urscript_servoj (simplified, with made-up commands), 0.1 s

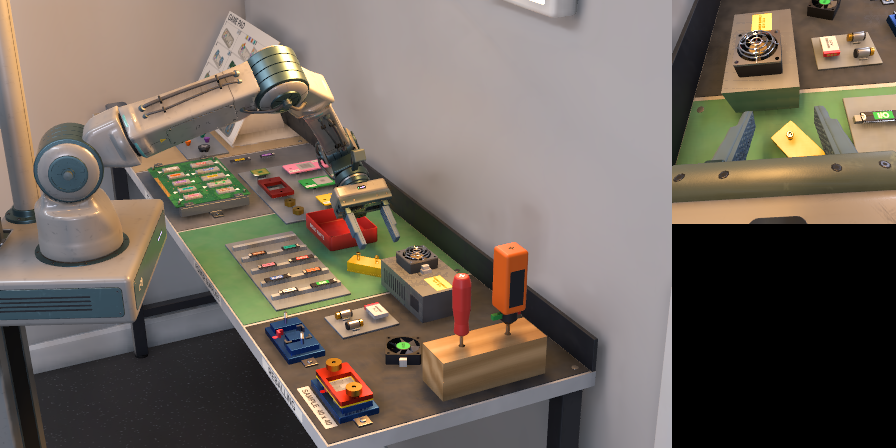R joints -10 69 42 87 91 -94 152, 589 181 73, 34 -74 -59, -91 -41 0, 62. Torso joints 586. Base. Camera 555 -1690 943, -2 91 -41, 100 1 -3
servoj([-0.1812, 1.2064, 0.7322, 1.5189, 1.5915, -1.6381, 2.6594])
rq_move(111)
set_torso([0.586])
set_base([0.000, 0.000, 0.0000])

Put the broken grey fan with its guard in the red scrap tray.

servoj([-0.1304, 1.1787, 0.7368, 1.5123, 1.5649, -1.6339, 2.6012])
rq_move(60)
set_base([0.000, 0.000, -0.0002])
